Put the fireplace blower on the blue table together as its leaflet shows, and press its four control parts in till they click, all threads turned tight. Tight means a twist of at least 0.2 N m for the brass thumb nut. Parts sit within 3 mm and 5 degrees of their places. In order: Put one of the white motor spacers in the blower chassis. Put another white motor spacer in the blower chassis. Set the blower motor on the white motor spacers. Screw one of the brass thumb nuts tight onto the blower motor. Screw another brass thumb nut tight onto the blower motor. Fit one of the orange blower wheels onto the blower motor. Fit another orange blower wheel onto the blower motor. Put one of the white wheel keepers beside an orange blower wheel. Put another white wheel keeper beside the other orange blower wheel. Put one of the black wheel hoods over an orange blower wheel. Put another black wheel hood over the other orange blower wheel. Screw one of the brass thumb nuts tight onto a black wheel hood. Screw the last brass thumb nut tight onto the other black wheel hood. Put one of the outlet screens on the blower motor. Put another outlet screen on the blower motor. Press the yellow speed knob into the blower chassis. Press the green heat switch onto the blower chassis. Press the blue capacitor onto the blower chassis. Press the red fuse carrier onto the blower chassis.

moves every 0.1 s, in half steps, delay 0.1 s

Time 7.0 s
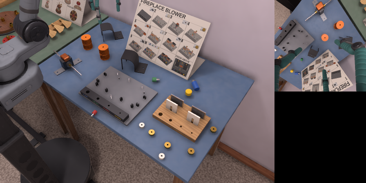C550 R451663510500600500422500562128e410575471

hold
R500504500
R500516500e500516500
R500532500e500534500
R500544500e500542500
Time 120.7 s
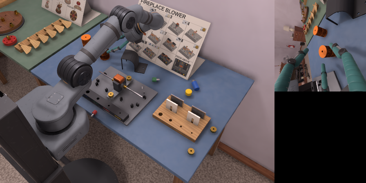C550 R448712517416553512539542582088e477645469

R469532502
R473528502500502500466
R484518502
R493508501500500500500
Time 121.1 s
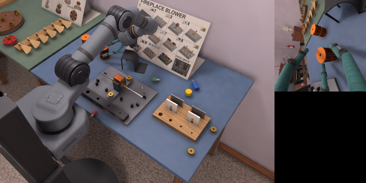C550 R441719518416553513539543582087e474646472

hold
hold
hold
hold
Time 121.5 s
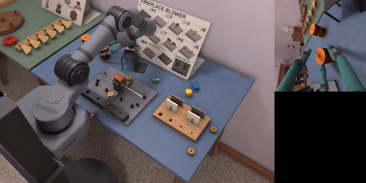C550 R440720518416553513539543582065e473646472

hold
hold
R499476497499500497500
R495454491496500494500
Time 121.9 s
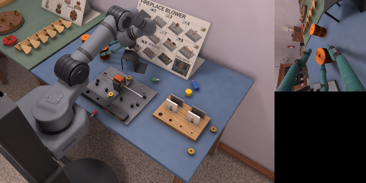C550 R440720518416553513539543582065e473646472

R480454474482500477500e442420488
R468470458468500458500e406404491
R464486457463500449500
R471496460462500447500
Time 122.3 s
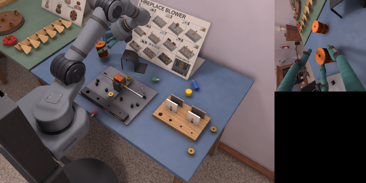C550 R437712512426567507548545575065e461630469

R481500464460502446500
R482502466462504445500
R480504465465504444500
R480502465466504442500
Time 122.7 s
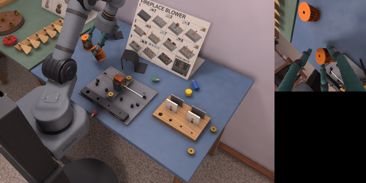C550 R431711504458590486568541561065e439618469

R482502466467506440500
R480504465469506441500
R478506460471506440500
R477512456473504441500
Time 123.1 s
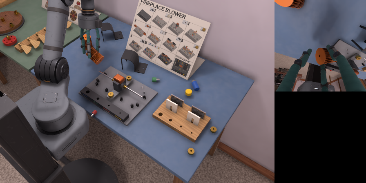C550 R427712496497594465584521549065e419616472

R482534455478502454500
R492552462487502469500
R503554473494502484500
R508544486
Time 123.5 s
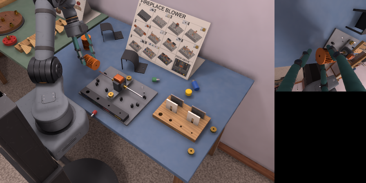C550 R424718487527583451589498545065e403622477

R504526495
hold
R500500500
hold
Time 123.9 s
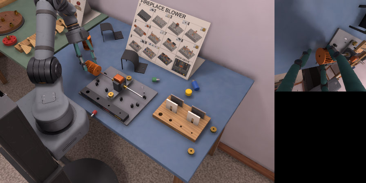C550 R425725485528582450589497545065e403625479

hold
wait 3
R500498500
R501498503
R504498502
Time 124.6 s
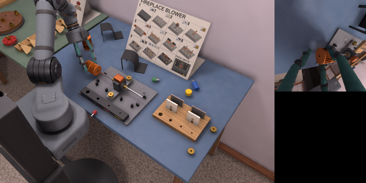C550 R425724485528582450589497545065e403625479

R508498497
R509498493
R508500492
R508500492
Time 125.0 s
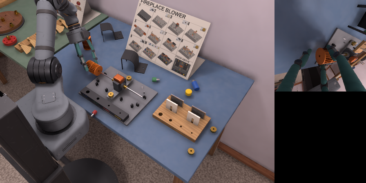C550 R426724484528582450589497545065e404625479

R509500493
R509500493
R509498493
R509498493
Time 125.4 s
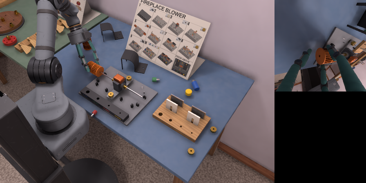C550 R428724483528582450589497545065e405624478

R509500493
R509500493
R508500492
R508500492
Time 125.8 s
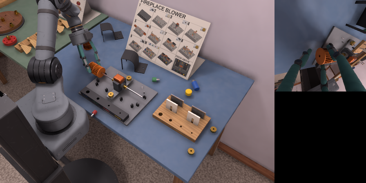C550 R430724481528582450589497545065e407623477

R509498493
R509498493
R509500493
R509500493
